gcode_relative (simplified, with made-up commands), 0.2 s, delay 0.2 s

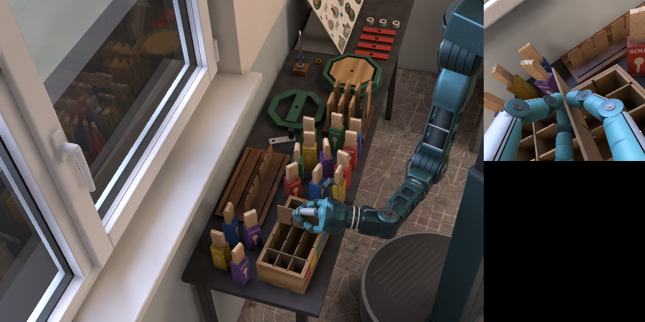R 199 474 158, 84 31 -45, -17 -63 -76, 0, tips 0 -7 151, 9 5 153, -6 4 152. Base. Camera -586 1179 1527, 56 -39 -73, -64 -76 -9

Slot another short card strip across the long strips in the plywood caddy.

G91 G1 X0.4 Y-0.5 Z-4.6 A0.0 B0.0 C0.0 S0.3
